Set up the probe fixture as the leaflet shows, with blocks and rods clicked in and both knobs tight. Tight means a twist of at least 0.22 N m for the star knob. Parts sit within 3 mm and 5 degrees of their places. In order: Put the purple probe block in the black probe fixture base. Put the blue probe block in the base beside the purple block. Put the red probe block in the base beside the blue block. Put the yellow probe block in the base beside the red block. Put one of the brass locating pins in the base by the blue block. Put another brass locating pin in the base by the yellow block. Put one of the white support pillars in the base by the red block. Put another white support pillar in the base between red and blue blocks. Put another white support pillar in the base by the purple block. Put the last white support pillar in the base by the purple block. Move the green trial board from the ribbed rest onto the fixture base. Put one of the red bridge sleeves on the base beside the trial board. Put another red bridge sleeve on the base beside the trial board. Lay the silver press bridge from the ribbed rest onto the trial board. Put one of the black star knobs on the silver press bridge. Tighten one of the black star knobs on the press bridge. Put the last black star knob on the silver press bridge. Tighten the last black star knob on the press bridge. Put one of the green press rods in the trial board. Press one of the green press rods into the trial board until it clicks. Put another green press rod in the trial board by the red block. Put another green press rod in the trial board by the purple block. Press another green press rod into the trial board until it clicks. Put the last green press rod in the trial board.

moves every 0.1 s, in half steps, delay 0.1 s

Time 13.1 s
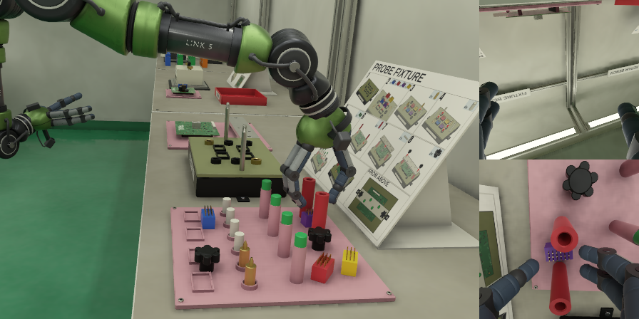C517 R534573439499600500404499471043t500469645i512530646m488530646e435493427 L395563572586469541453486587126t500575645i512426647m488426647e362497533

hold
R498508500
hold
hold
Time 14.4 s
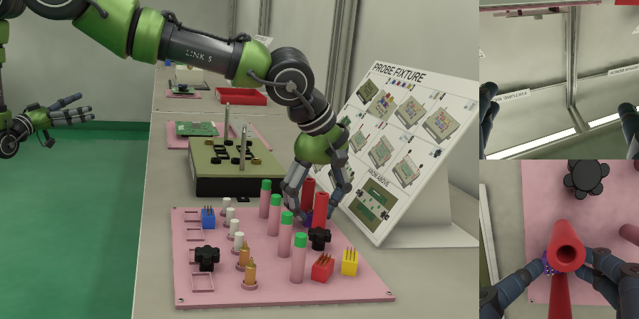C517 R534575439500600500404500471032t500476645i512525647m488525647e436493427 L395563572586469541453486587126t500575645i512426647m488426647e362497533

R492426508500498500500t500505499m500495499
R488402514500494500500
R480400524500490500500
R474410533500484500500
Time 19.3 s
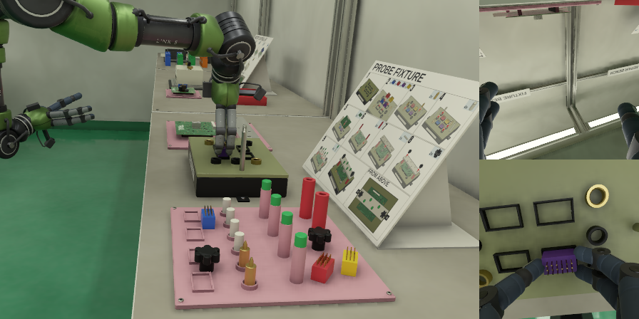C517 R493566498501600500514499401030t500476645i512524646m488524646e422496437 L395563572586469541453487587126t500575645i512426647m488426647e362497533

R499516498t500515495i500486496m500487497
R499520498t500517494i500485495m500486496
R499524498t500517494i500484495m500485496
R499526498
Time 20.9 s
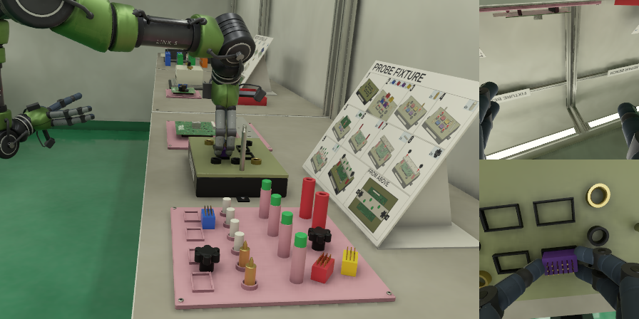C517 R493566498501600499514499401030t500477644i512524646m488524646e422496437 L395563572586469541453487587126t500575645i512426647m488426647e362497533

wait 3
Rt500509497i500492498m500493498
Rt500499500i500499500m500499500
Rt500499500i500501500m500501500
Rt500498500i500503500m500503500
Rt500498500i500503500m500503500
hold
R498500500i500500499
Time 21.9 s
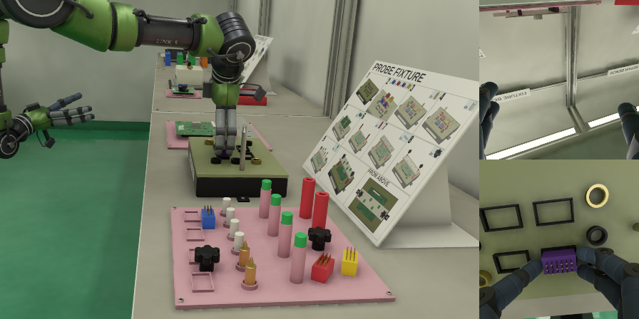C517 R493566498501600499514499401037t500473645i512527646m488527647e422496437 L395563572586469541453487587126t500575645i512426647m488426647e362497533

Rt500498500i500501500m500501500
R498490500m500501500
R498474500t500498501
R498462493
R497458485
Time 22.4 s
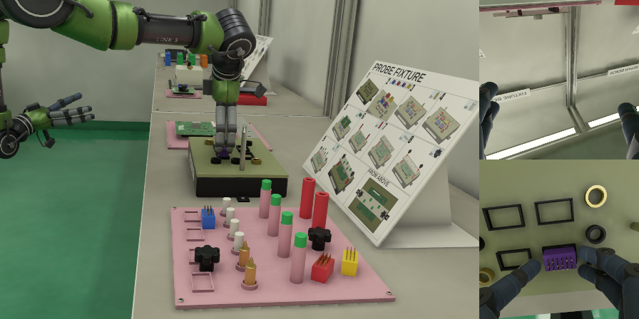C517 R493563498501600500514499401040t500471645i512528646m488528647e421496437 L395563572586469541453487587126t500575645i512426647m488426647e362497533

R497462462
R496472437
R495486410
R494502389
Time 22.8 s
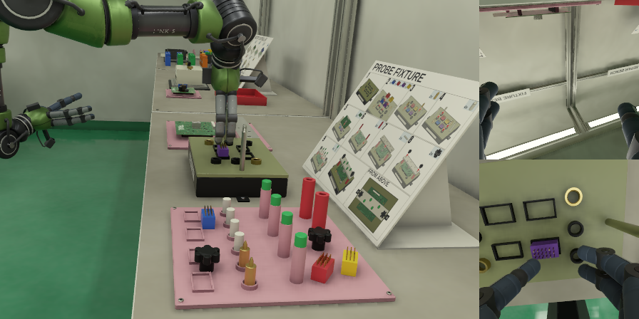C517 R493558489501600500514499401040t500471646i512528646m488528647e418497433 L395563572586469541453487587126t500575645i512426647m488426647e362497533

R492514379
R493520375
R491524374500498502500
R492524377
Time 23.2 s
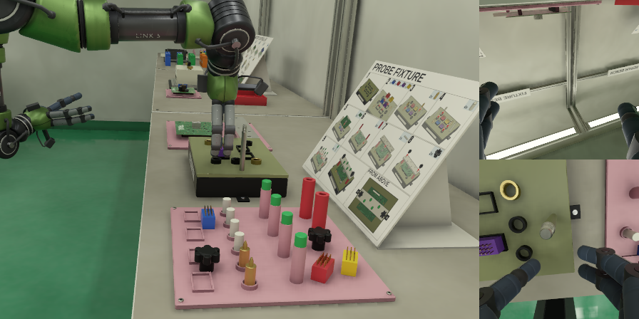C517 R492561468501600500514500401040t500471646i512528646m488528647e411499427 L395563572586469541453486587126t500575645i512426647m488426647e362497533

R492524377
R492524377
R492524379
R492522387
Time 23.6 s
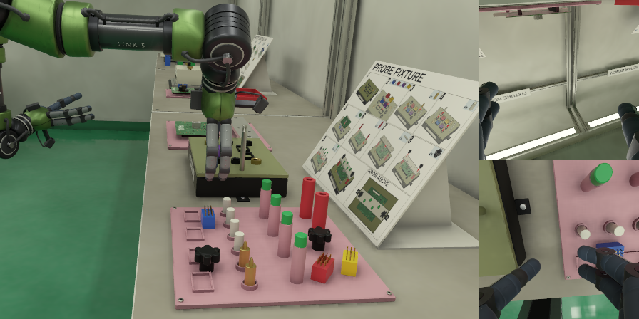C517 R491565445500600501515501401040t500471646i512528646m488528647e408499425 L395563572586469541453486587126t500575645i512426647m488426647e362497533

R492520404
R495514427
R497508452
hold
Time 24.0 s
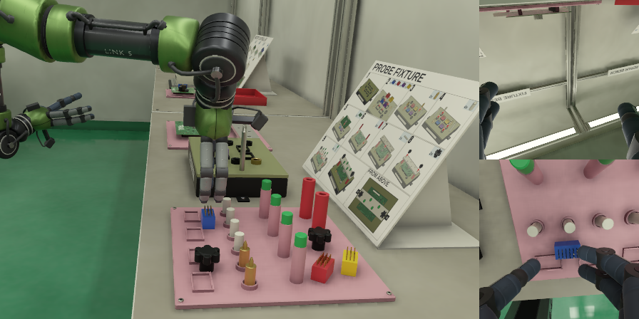C517 R490568433500600500515500401040t500471646i512528646m488528647e408499424 L395563572586469541453486587126t500575645i512426647m488426647e362497533

hold
hold
hold
R498512500t500498500i500502501m500502500
R498524500
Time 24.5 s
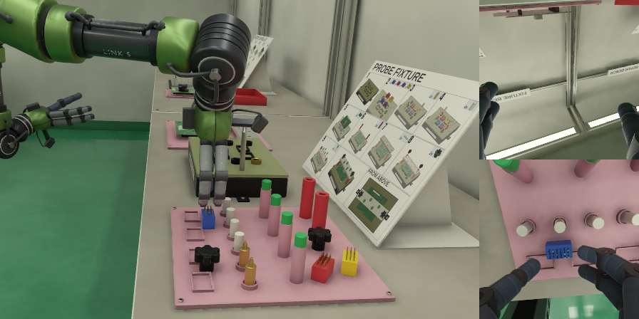C517 R490568432500600500515500401041t500470646i512529646m488529647e408499424 L395563572586469541453486587126t500575645i512426647m488426647e362497533

R498534500t500499500i500501500m500501500
R500538500
R500536500
R500528502
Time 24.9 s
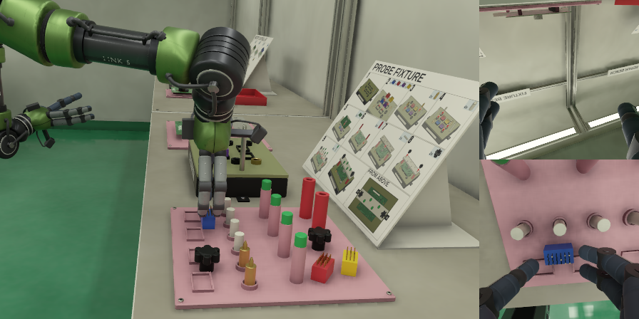C517 R490574432500600500515500401043t500469646i512530646m488530647e409499424 L395563572586469541453486587126t500575645i512426647m488426647e362497533

R498516501
hold
R498502500
hold
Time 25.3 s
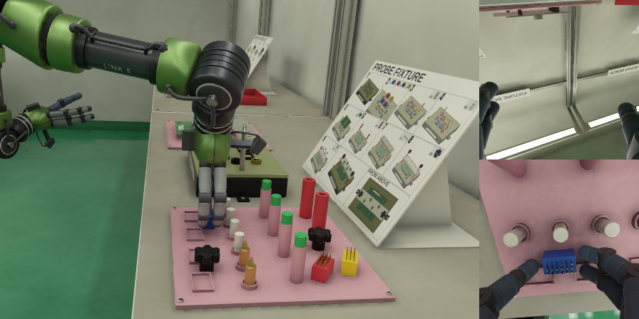C517 R490577432500600500515500401043t500469646i512530646m488530647e410499424 L395563572586469541453486587126t500575645i512426647m488426647e362497533

hold
hold
Rt500509500i500492500m500491500
Rt500502500i500499500m500498500
Rt500506499i500496500m500495499
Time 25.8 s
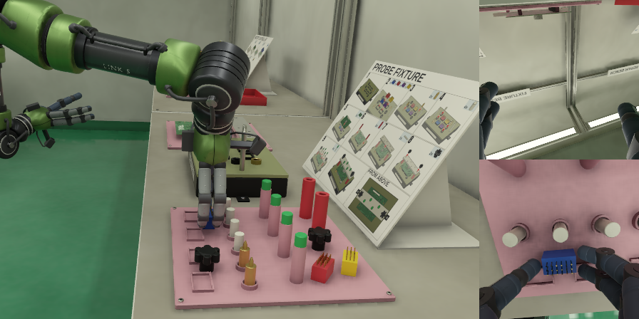C517 R490577432500600500515500401036t500473646i512526646m488526647e410499424 L395563572586469541453486587126t500575645i512426647m488426647e362497533

Rt500501500i500495500m500494500
Rt500501500i500495500m500495500
Rt500501500i500500499m500499500
Rt500506498i500499499m500499499
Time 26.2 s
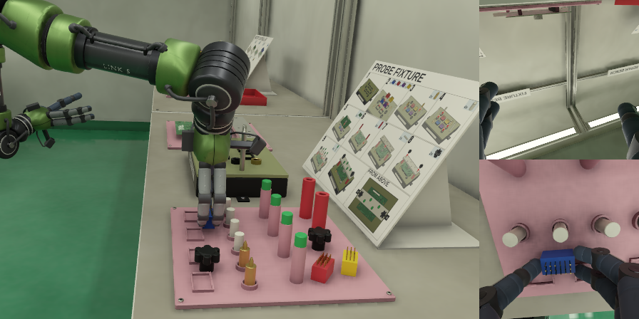C517 R490577432500600500515500401033t500473646i512524647m488523647e410499424 L395563572586469541453486587126t500575645i512426647m488426647e362497533

Rt500508498m500498499
R500492502i500497499m500496498
R499478504t500505499i500496500
R500464516i500495499m500494498
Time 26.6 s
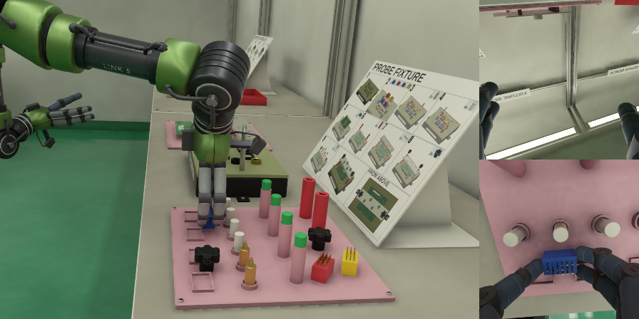C517 R490575433500600500515500401032t500476645i512525646m488525646e409499424 L395563572586469541453486587126t500575645i512426647m488426647e362497533

R499456539m500495499
R500456568
R500456593
R500458611
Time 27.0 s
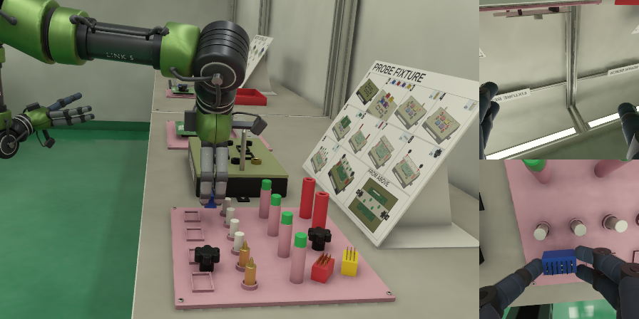C517 R490568442500600499515499401032t500475645i512525646m488524646e408499425 L395563572586469541453486587126t500575645i512426647m488426647e362497533

R500460619
R501462624
R501464624
R501464624
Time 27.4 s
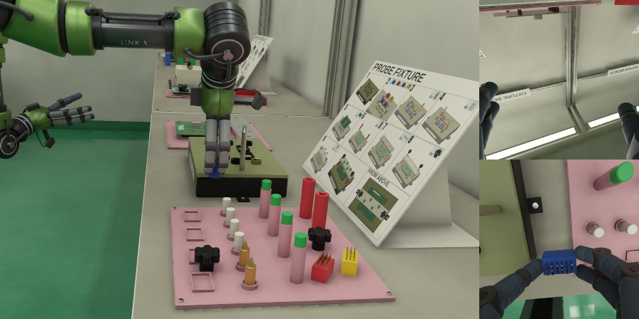C517 R491562463500600499515499401032t500475645i512525646m488524646e409499426 L395563572586469541453487587126t500575645i512426647m488426647e362497533

R501464624
R501468624502498500500
R501470624
R501478626
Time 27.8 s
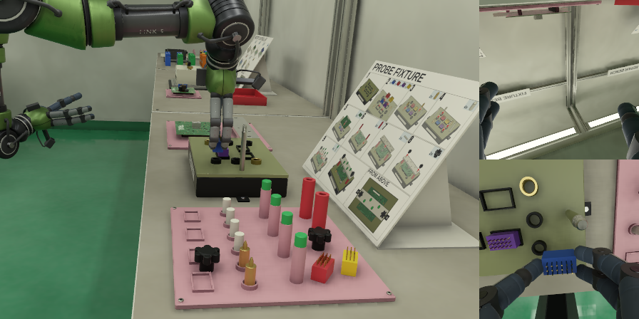C517 R491556484500600499515499401032t500475645i512525646m488524646e415498431 L395563572586469541453487587126t500575645i512426647m488426647e362497533

R501488626
R501502617
R500516601
R500528578
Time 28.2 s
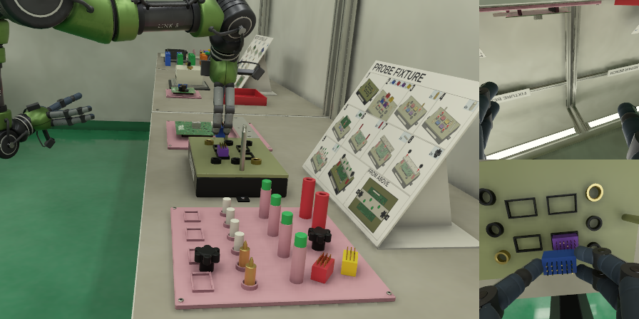C517 R491556504500600499516499401032t500475645i512525646m488524646e423496439 L395563572586469541453487587126t500575645i512426647m488426647e362497533

R499532555
R498526534
hold
hold
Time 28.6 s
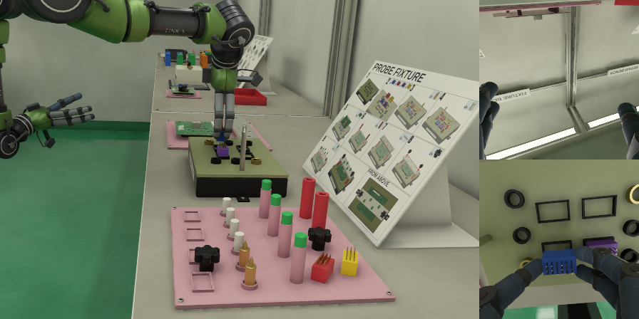C517 R491561512500600499516499401032t500475645i512525646m488524646e426494443 L395563572586469541453487587126t500575645i512426647m488426647e362497533

R498500500502500499500
hold
hold
hold
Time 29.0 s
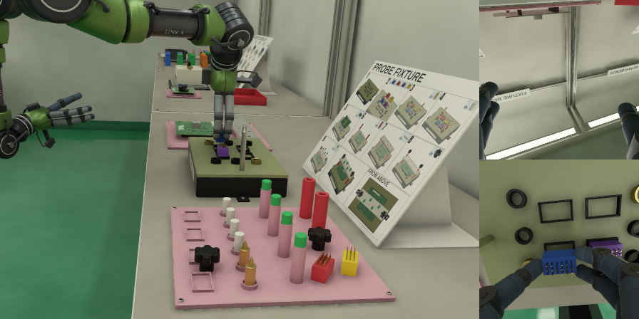C517 R491561512500600500516500401032t500475645i512525646m488524646e426494443 L395563572586469541453487587126t500575645i512426647m488426647e362497533

hold
hold
R499498496
hold
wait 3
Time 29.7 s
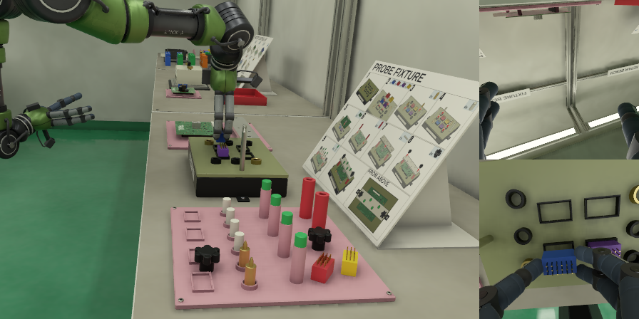C517 R491561512500600500516500401032t500475645i512525646m488524646e426494443 L395563572586469541453487587126t500575645i512426647m488426647e362497533

R498502500
R498506500
R498508500500498498500
R498510500499498498500
R498510500
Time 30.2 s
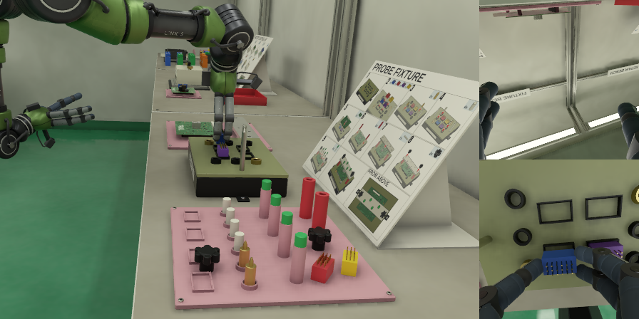C517 R491562512501600500516500401032t500475645i512525646m488524646e426494443 L395563572586469541453487587126t500575645i512426647m488426647e362497533

R498510500499500498500
R498508500
R499508498500500498500
R499508498
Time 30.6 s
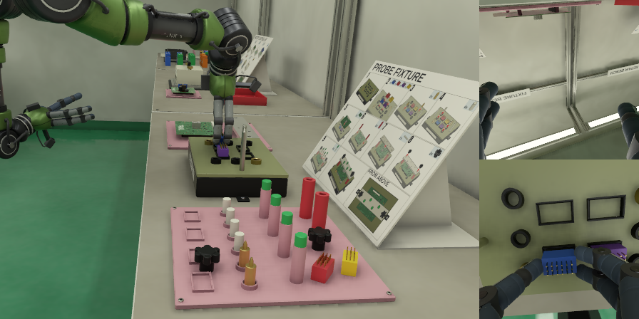C517 R491564512502600499516499401032t500475645i512525646m488524646e426494443 L395563572586469541453487587126t500575645i512426647m488426647e362497533

R499508498
R498508500
R498508500
hold
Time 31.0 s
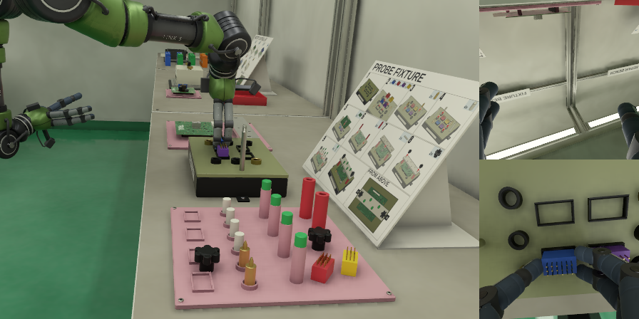C517 R491566512502600499516499401032t500475645i512525646m488524646e426494443 L395563572586469541453487587126t500575645i512426647m488426647e362497533

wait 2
Rt500510497i500492498m500491498
Rt500516494i500487496m500486496
R499502498t500519493i500485496m500484495
R499508498
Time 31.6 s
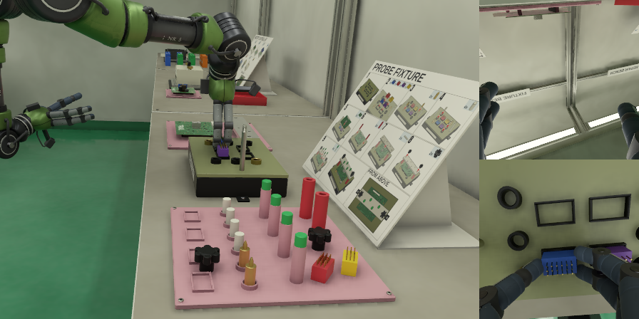C517 R491566512502600499516499401030t500477645i512524646m488524646e426494443 L395563572586469541453487587126t500575645i512426647m488426647e362497533

R499512498
R499516498
R499520498
R499524498
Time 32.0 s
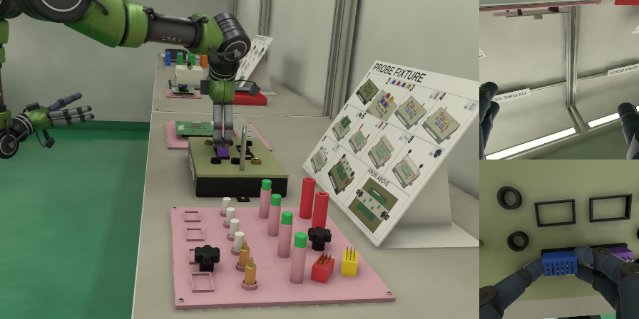C517 R491566512502600500516499401030t500477644i512524646m488524646e426494444 L395563572586469541453487587126t500575645i512426647m488426647e362497533

R499528498
R499530496
R500500498
hold
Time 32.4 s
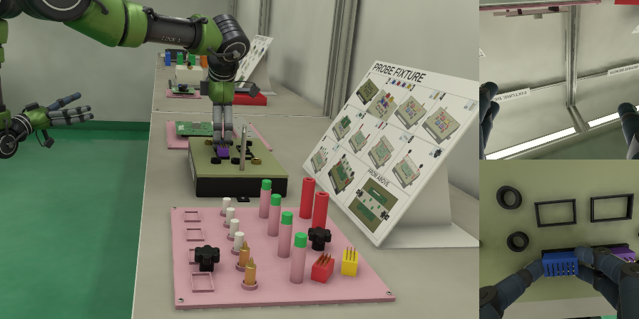C517 R491567512503600499516499401030t500478644i512525646m488524646e426494444 L394563572586469541453487587126t500575645i512426647m488426647e362497533

hold
hold
hold
hold
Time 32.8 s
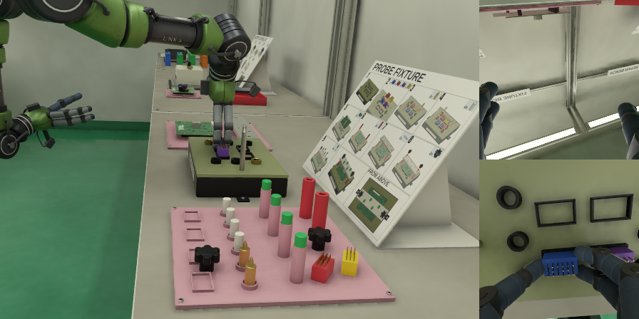C517 R491567512502600499516499401030t500477644i512525646m488524646e426494444 L395563572586469541453487587126t500575645i512426647m488426647e362497533

R499500498
R499496498
hold
hold
